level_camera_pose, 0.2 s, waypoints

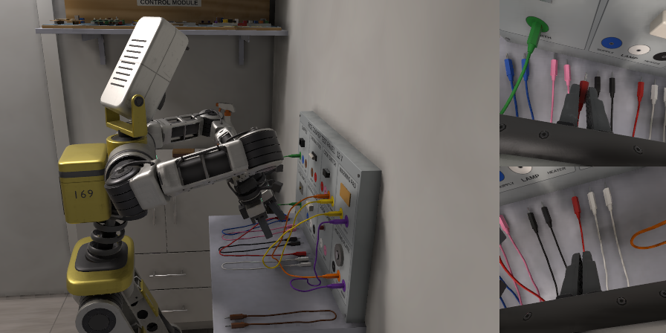R 60 607 1167, 40 92 4, 11 0 -99, 3. L 107 609 1296, 57 82 6, 10 0 -99, 11. Base. Camera 685, 0 32 95, 100 -1 0
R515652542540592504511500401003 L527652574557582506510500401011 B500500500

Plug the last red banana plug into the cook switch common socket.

R528655543551586505510500401020 L527652574557582506510500401000
